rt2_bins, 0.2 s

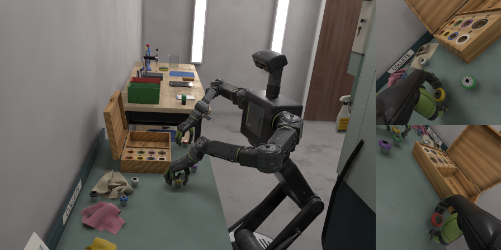R 363 -274 29, 0 0 -100, 97 25 0, 48, tips 15 15 124, 24 78 125, 6 78 125, -10 40 67, -21 39 60. L 521 139 28, 1 0 -100, -94 34 -1, 47, tips 15 -16 124, 23 -78 125, 6 -78 125, -10 -40 66, -21 -39 60. Base. Camera 914 1401 792, -30 -89 -35, -95 29 7

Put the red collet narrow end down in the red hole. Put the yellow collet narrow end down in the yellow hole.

0 128 128 128 128 128 128 153 128 130 128 128 126 128 128 126 128 128 128 128 128 128 128 128 128 128 128 128 128 156 128 126 128 128 130 128 128 130 128 128 128 128 128 128 128 128 128 128
